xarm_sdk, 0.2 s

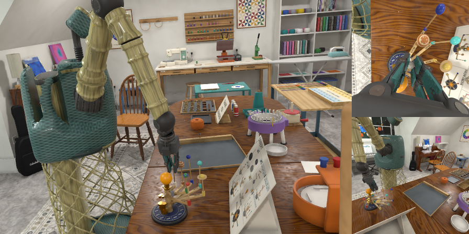R 379 -572 966, 12 17 -98, 85 -52 1, 14. Base. Camera 132 -1646 1560, 24 92 -32, 96 -27 -8
arm.set_servo_cartesian([378.8, -572.2, 966.1, 179.2, -12.0, 58.8])
arm.set_gripper_position(106)
base.move(0.0, 0.0, 0.0)

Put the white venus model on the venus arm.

arm.set_servo_cartesian([378.9, -572.8, 962.7, 179.1, -12.0, 58.8])
arm.set_gripper_position(0)
base.move(0.1, 0.0, 0.0)
